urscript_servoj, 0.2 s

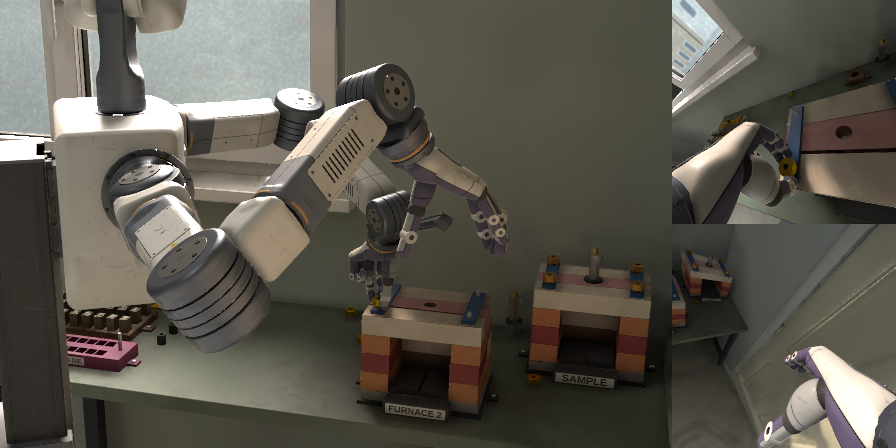R joints 109 89 -74 125 -92 88 -145, 420 -381 491, 0 0 -100, 100 0 0, 96, tips 15 -12 123, 21 106 124, 4 106 125, -13 107 122, -28 104 102. L joints 90 21 -110 96 78 -105 164, 509 152 206, 0 0 -100, -1 -100 0, 27, tips 15 -26 124, 24 -67 126, 6 -67 125, -10 -40 66, -21 -39 60. Torso joints 819. Base. Camera -41 -1502 896, 26 92 -30, 96 -27 0
servoj([1.8974, 1.5569, -1.2987, 2.1745, -1.6006, 1.5356, -2.5227]) # right
rq_move(0) # right
set_thumb([0.015, -0.012, 0.123]) # right
set_index([0.021, 0.106, 0.124]) # right
set_middle([0.004, 0.106, 0.125]) # right
set_ring([-0.013, 0.107, 0.122]) # right
set_little([-0.028, 0.104, 0.102]) # right
servoj([1.5727, 0.3733, -1.9274, 1.6668, 1.3627, -1.8408, 2.8645]) # left
rq_move(184) # left
set_thumb([0.015, -0.026, 0.124]) # left
set_index([0.024, -0.067, 0.126]) # left
set_middle([0.006, -0.067, 0.125]) # left
set_ring([-0.010, -0.040, 0.066]) # left
set_little([-0.021, -0.039, 0.060]) # left
set_torso([0.819])
set_base([0.000, 0.000, 0.0000])

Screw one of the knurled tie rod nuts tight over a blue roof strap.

servoj([1.8970, 1.5573, -1.2989, 2.1739, -1.6006, 1.5350, -2.5236]) # right
servoj([1.5734, 0.3731, -1.9286, 1.6692, 1.3588, -1.8393, 2.8586]) # left
rq_move(204) # left
set_thumb([0.015, -0.029, 0.124]) # left
set_index([0.024, -0.061, 0.126]) # left
set_middle([0.006, -0.063, 0.125]) # left
set_ring([-0.010, -0.040, 0.065]) # left
set_base([0.000, 0.000, 0.0001])
